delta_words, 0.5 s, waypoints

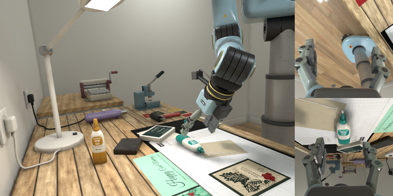R 130 212 569, -25 81 53, -91 0 -42, 75. L 593 77 287, 0 100 0, -93 0 36, 104. Camera 287, -1 19 98, 100 7 0

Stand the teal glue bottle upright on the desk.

R left 13 down 50 away 28 tipnear 1 cw 1 L right 0
